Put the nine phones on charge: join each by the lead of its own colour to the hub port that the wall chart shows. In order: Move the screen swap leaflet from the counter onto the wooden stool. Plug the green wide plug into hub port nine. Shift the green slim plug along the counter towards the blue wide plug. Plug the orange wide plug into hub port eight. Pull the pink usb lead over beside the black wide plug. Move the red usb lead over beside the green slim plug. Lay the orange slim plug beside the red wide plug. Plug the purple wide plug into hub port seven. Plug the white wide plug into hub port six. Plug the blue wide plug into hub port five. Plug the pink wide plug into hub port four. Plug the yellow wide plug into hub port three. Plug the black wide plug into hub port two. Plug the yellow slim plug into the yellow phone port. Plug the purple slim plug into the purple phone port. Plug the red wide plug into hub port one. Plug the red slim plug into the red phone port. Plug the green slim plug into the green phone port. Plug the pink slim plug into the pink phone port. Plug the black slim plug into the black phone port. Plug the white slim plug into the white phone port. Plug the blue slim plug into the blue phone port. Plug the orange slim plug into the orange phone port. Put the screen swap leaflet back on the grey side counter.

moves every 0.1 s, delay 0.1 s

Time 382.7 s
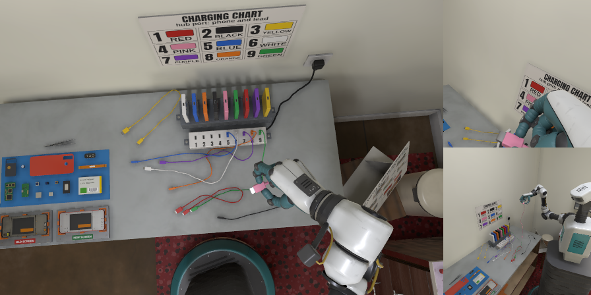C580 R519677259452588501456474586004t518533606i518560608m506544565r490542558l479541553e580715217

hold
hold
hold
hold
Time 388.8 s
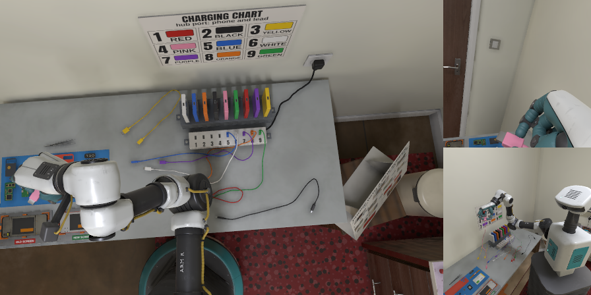C580 R403677257459587474416474548004t518533606i518560608m506544565r490542558l479541553e478715256

hold
hold
hold
hold
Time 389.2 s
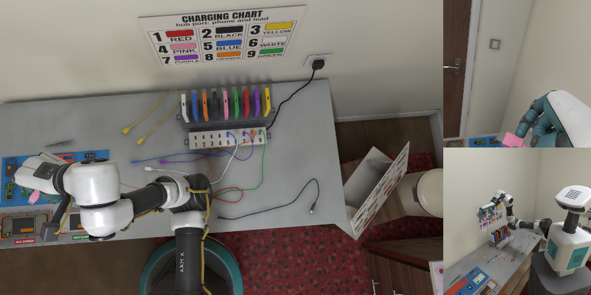C580 R403677257459587474416474548004t518533606i518560608m506544565r490542558l479541553e478715256

hold
hold
hold
hold
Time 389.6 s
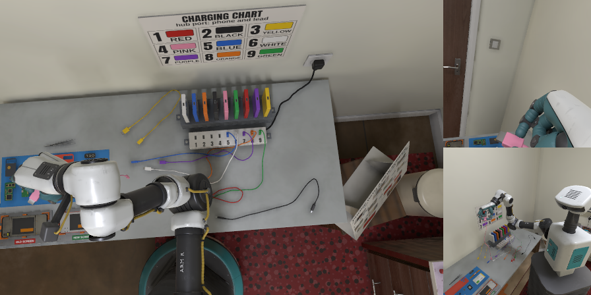C580 R403677257459587474416474548004t518533606i518560608m506544565r490542558l479541553e478715256

hold
hold
hold
hold
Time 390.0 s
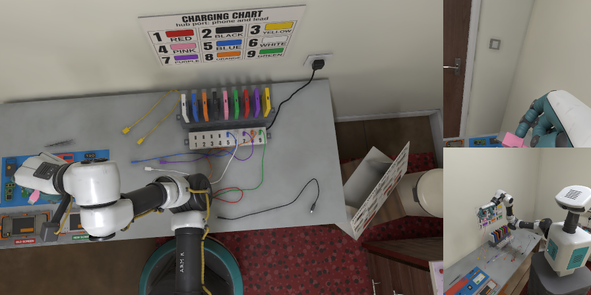C580 R403677257459587474416474548004t518533606i518560608m506544565r490542558l479541553e478715256

hold
hold
hold
R501511495501500497500
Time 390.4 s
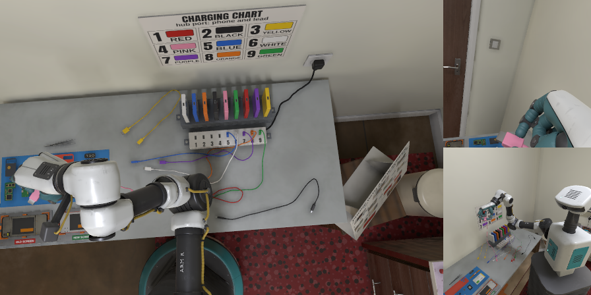C580 R403677257459587474416474548004t518533606i518560608m506544565r490542558l479541553e478715256

R503524491502500494500
R506538488504499491500
R509547486504499488500
R515554486504499484500
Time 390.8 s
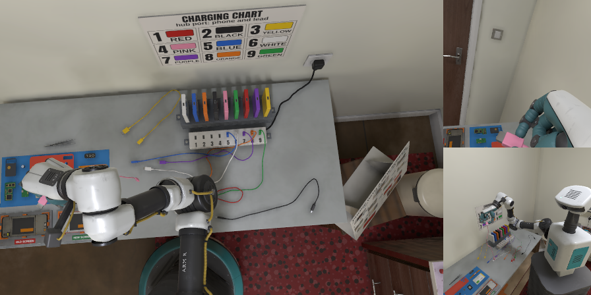C580 R404686254465591477414479547004t518533606i518560608m506544565r490542558l479541553e482719255

R521557488504500482500t500505497
R527555493504500481500i501495498r500500499l500501499
R531552496502501479500t500506497m500500499
R536548499500502476500t500506497i501494497m500500498r500501498
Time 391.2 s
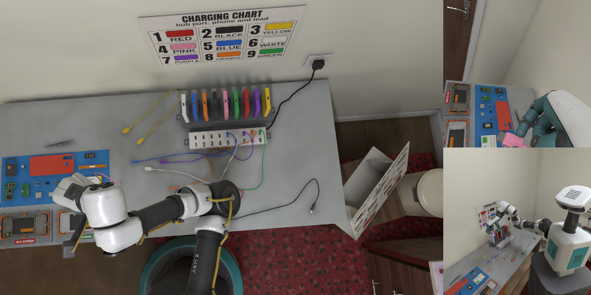C580 R414709250489598482411499546004t518533606i518560608m506544565r490542558l479541553e498721251

R539545502498503474500t500507497i501493497l500500499
R542543504495505473500i501492496
R545542505493507473500
R546541506490509473500r500500499
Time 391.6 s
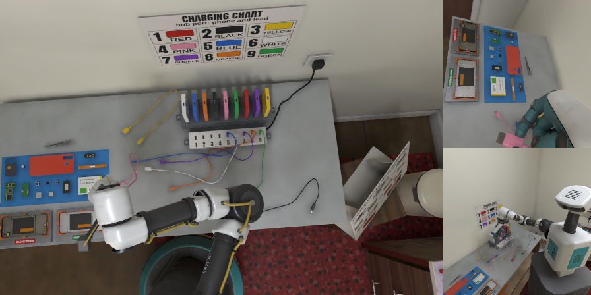C580 R432729251524595478419532549004t517533606i518560609m506544563r490543557l478541551e510716249

R547541507488512473500
R547541509488514474500
R547541512489516475500
R547542516493519477500
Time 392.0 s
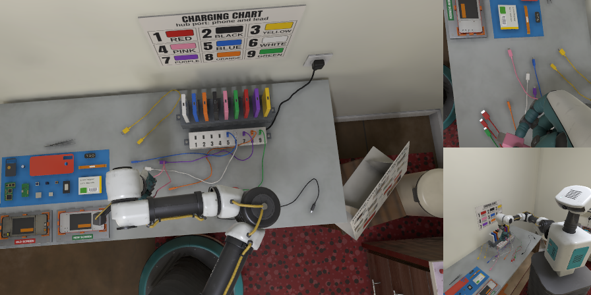C580 R453745253551574457447567552004t517533606i518560609m506544563r490543556l478541551e520708246

R546542519498520479500
R543541522505518481500
R540541525512515483500e506520493
R535538530521510485500e508525489
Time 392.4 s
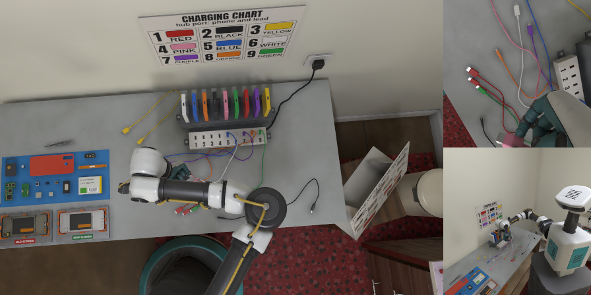C580 R473762260556554438486581557004t517533606i518560609m506544563r490543556l478541551e523702245

R532533532528505487500e507529488
R524525530530501490500e509528486
R518517527529498492500e508535481
R514513526528496493500
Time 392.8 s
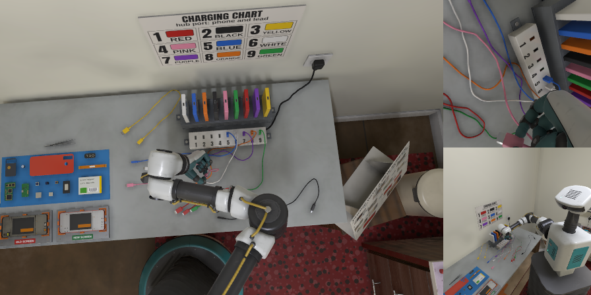C580 R487776273561562451507558581004t517533606i518560609m506544563r490543556l478541551e527714240

R513513526527495494500
R512513527528494494500
R511515528526494493500
R509517528524494492500
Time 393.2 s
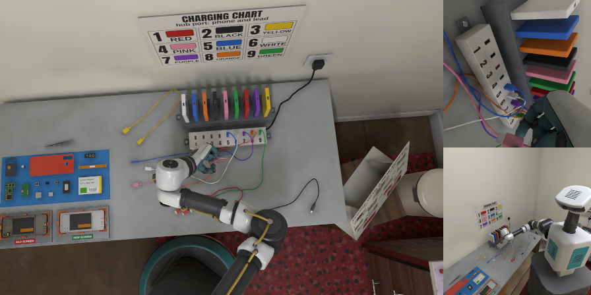C580 R495781286570569481506522597004t517533606i518560609m506544563r490543556l478541551e527733228

R507520529524493491500
R505524531524492489500
R503528532520492488500
R498526527504494492500
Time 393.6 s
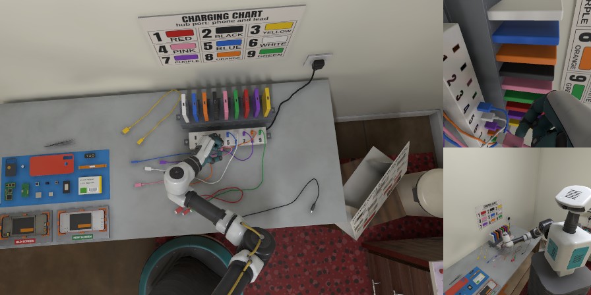C580 R500789299579560508498489599004t517533606i518560609m506544563r490543556l478541551e519752216

R495522522489497496500
R494515516486498499500
R496511511489499500500
R497506505494499500500
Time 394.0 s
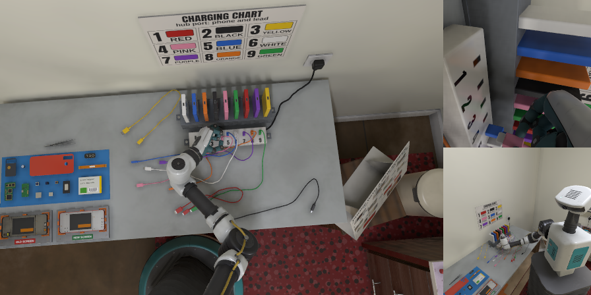C580 R500798309584554509492495600004t517533606i518560609m506544563r490543556l478541551e508758217

Rt501505498i501494497m500501499
Rt501503499i501496498m500500501
Rr500500501l501500501
Rm500499502r500499502
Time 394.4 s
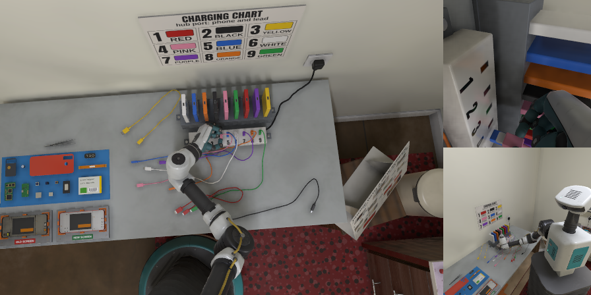C580 R500800310584554507491501600004t518533606i518560609m506545563r490543556l478541551e506758218

Rm500500502l501500502
R500500500
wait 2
R499501500
R497503504502501498500t501505497i501494497
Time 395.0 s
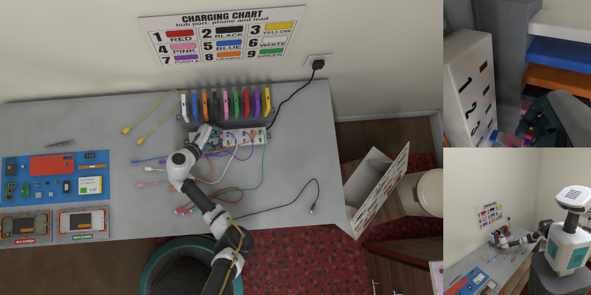C580 R500799311584554507491501600004t518533606i518560608m506545565r490542558l479541553e506758218

R495507507504501495500t501506497m500500499r500501499l500500499
R495508505504501496500m500500498r500501498l500500498
R497507502502500498500
R499504500
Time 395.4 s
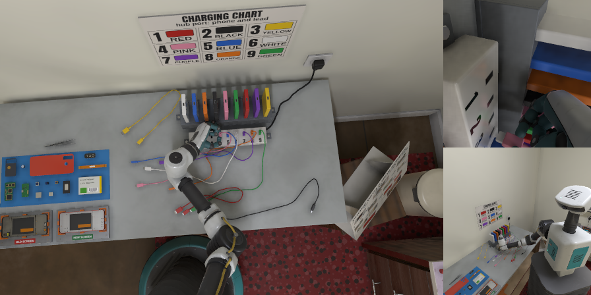C580 R499801313586550508493497600004t518533606i518560608m506545565r490543557l478541552e500760219

Rm500500499
hold
hold
hold
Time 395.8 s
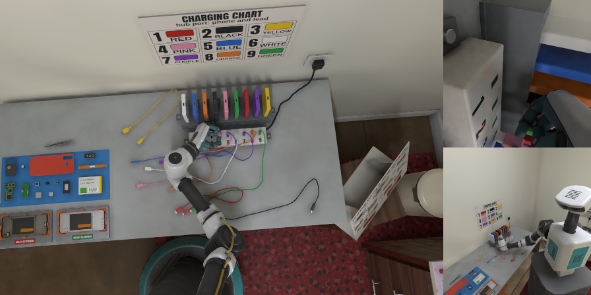C580 R498802313586550508492497600004t518533606i518560608m506545563r490543556l478541551e499760219

R500502500
R500504499
R499504499
R499503499
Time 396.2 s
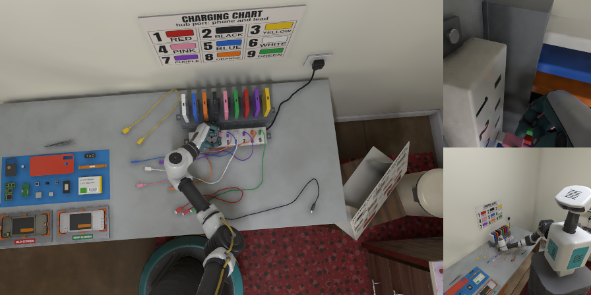C580 R499803313586550508492497600004t518533606i518560608m506545563r490543556l478541551e499760218

R499503499
R500504499
Rt501507497i501492496
Rt501509496i501491495
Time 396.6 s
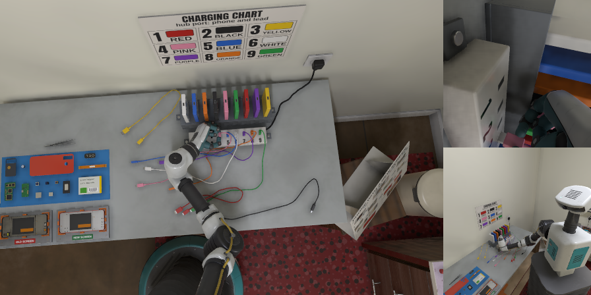C580 R498804313586550508492496600004t518533606i518560608m506545563r490543556l478541551e498761218

Rt502510496i502490495
Rt502511495i502489494
R500502499t502512494i503488493
Rt502513494i503487493
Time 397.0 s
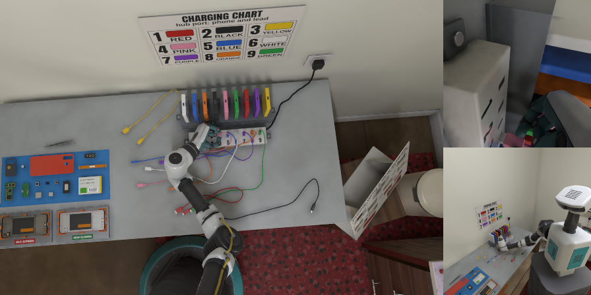C580 R498804313586550508492496600004t518533606i518560608m506545563r490543556l478541551e498761218

hold
hold
hold
hold
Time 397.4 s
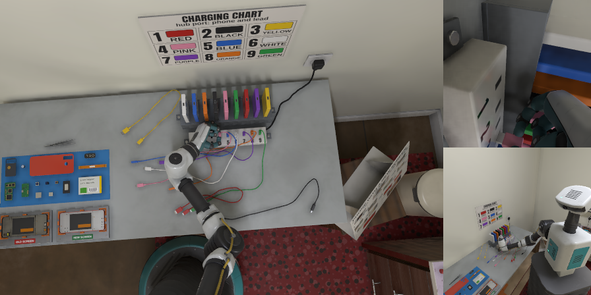C580 R498803313586550509492495600004t518534606i521559609m506545563r490543556l478541551e499760218

hold
hold
R500506499497496502500t502515492i500485491
R501507499496494505500t503522486i502479485
R500507499496497504500t504523486i503478484
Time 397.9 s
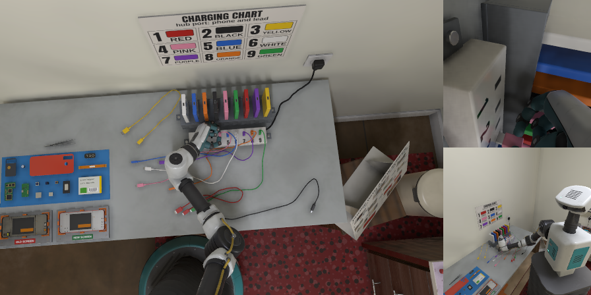C580 R498804313585552510491496599004t518534606i521559609m506545563r490543556l478541551e500760218

R500507499497503501500t504523485
R499506498499508500500t505524485
R499506498500509500500
hold
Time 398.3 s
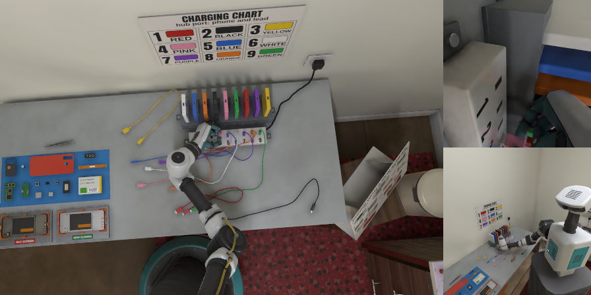C580 R498805313583555507493498600004t517534606i518560609m506545563r490543556l478541551e500760219

R500507498500499500500
R501508498500496500500
R501508498500496500500
R500508498
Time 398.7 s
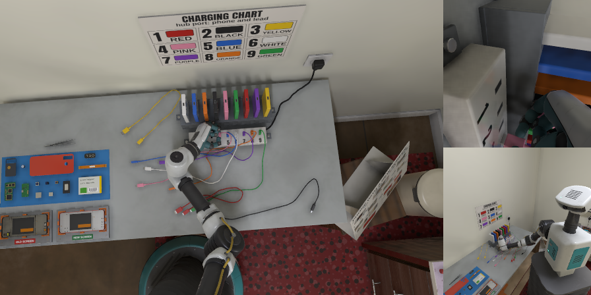C580 R498805313583555507494496600004t518534607i518560609m506545563r490543556l478541551e499760219

hold
hold
R500503499
R500501499t503519489i504482488
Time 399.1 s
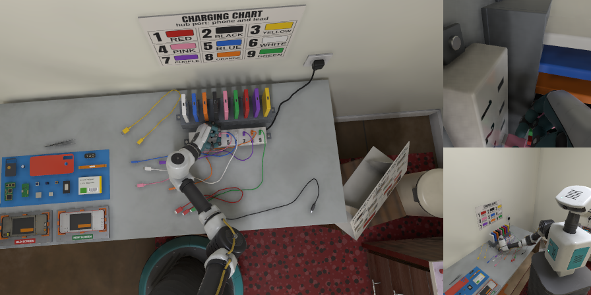C580 R498805313583555509492495600004t518534607i518560609m506545563r490543556l478541551e500760218

R500500499t501507497i501493497
Rt500499500i500501500
Rt500497500i500503500
Rt499495500i499505500
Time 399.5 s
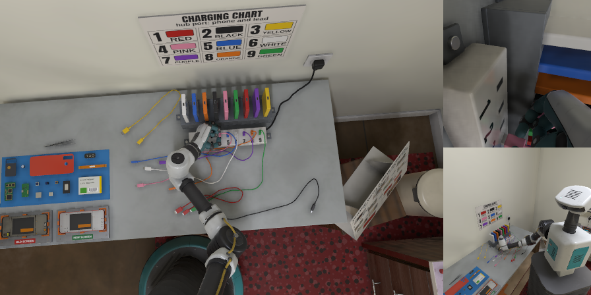C580 R498805313583556509492496600004t518533607i518560609m506545563r490543556l478541551e501760218

Rt500496500
Rt500499500
Ri499503500
R499500501
R500496502501500499500
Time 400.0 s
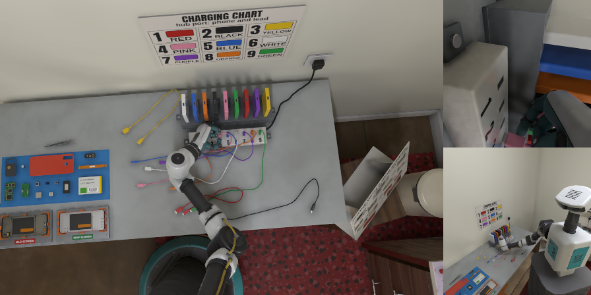C580 R498805313583555509492496600010t518529607i518563609m506545563r490543556l478541551e501760218

R501491503502500498500i500503500
R502489502504500498500i500502500m500500502r500499501l500499501
R501491501505500498500i500500499m500499505r500499504l501498502
R500495500i500499500m500499505r500499504l501498502
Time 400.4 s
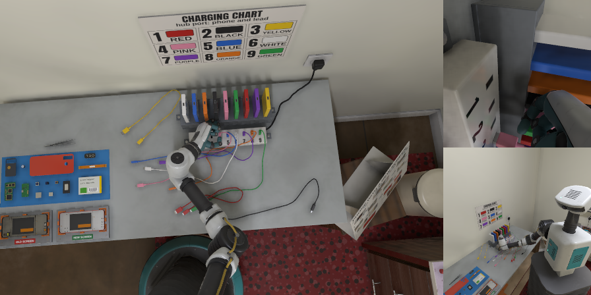C580 R499802314584554511492493599011t518530607i517566609m506545563r490542556l478541551e502759218

Ri500498500m500500506r500499503l500499505
Ri500499500m500500505r500500502l500500504
Rt500504500i501494500m500500506r500499506l500500506
hold
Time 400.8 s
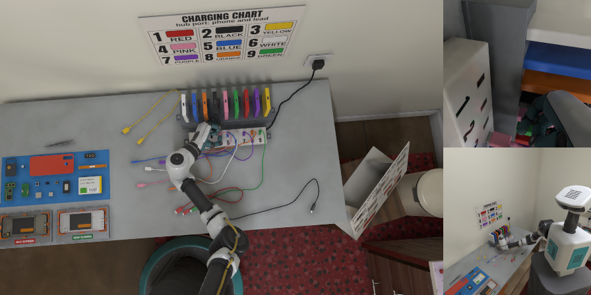C580 R499801314584552512492491599010t518529607i517565608m506544570r490541561l478539556e502759218

Ri501494500
Rt500502499i501494499
Rt500502500i501494500
Rt500502500i501494500
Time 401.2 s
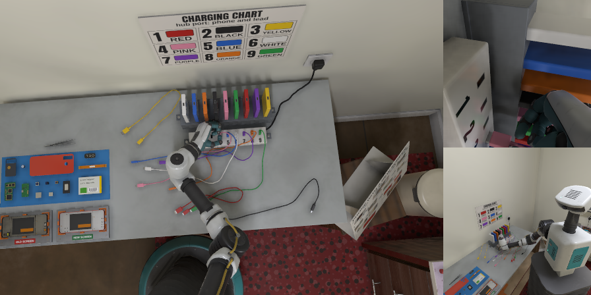C580 R499801314584552512492491599002t518534607i519558608m506543574r490540566l479539560e502759218

Rt500503500i500495500
Rt500503500i500495499
Rt500503500i501495498
Rt500504500
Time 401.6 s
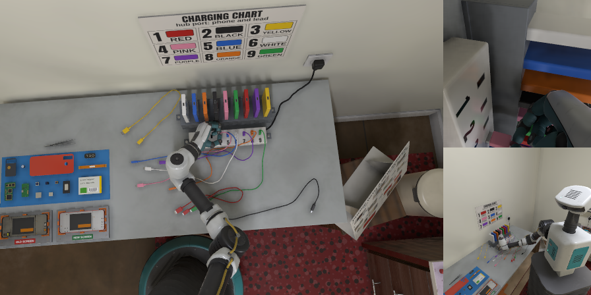C580 R499801314584552512492491599000t518536607i519552608m506544574r490540566l479539560e502759218

Rt500505499
hold
Rt500504497i500496497l500500499
R500502499t501513492i502488491m500500497r500500498l500500498
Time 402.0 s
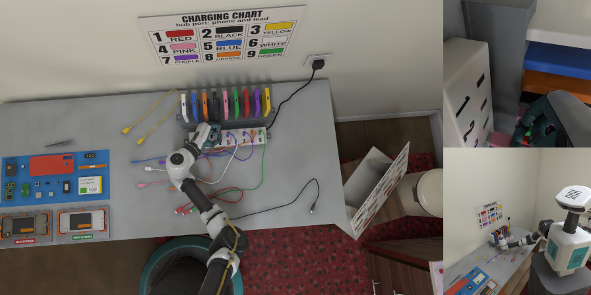C580 R499801314584553512492491599000t518539607i520551608m506544574r490540566l479539560e502759218

Rt503520486i504481485r500500497l501500497
R500503499t503522484i505480484m500500497
R500505499m500500497r500500497l501501497
R500507499m500500497r500500497
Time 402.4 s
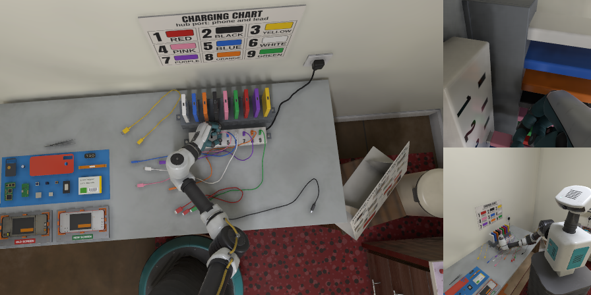C580 R499801314584552512492491599000t518540606i520549607m506544571r490540563l479539557e502759218

R501509498499501500500m500500497l500500498
R501512497m500500497r500500497l500500498
R501514497m500500497l500500498
R502514497499500501500m500500497r500500497l500501498
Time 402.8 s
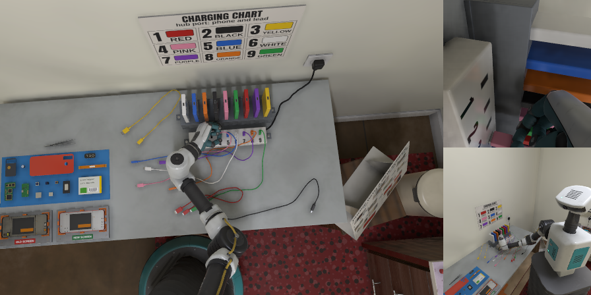C580 R499802314584552512492490599000t518540606i520549607m506544567r491540559l479540554e501760218

R502513497m500500497r499501498l500501498
Rm500500497
R502513498498501500500m500501498r500501499l500501499
Rr500501499l500501499
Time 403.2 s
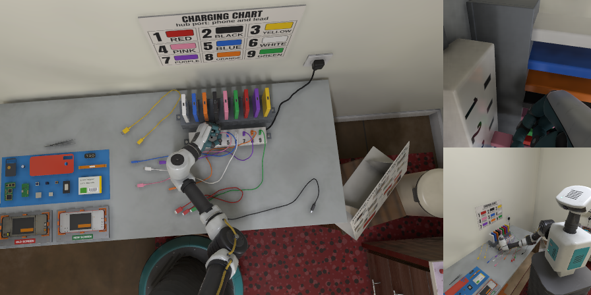C580 R499802314584553512492490599000t518540606i520550607m506544564r490541557l478541552e501760218

Rm500501499
Rr500501499
R501507498r500501499
R500501499
R500500499t502515490i503487490m500500502r500500501l500499501
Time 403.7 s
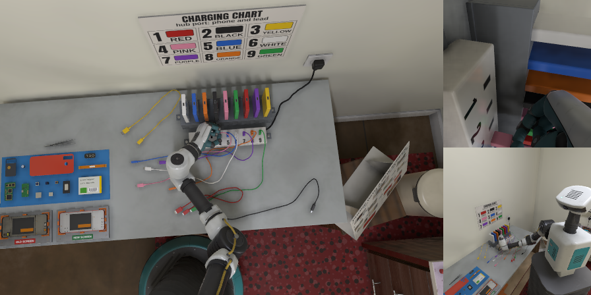C580 R499802314584554511492491599000t518540606i520550607m506545562r490542556l478542551e501760218

Rt500503498i500501498m500498507r500499503l501497503
Rt500493502i499511501m500499508r500498508l501498507
Rt500492501i498512501r500499505
Rt501491501i499511501m500500502l500500504
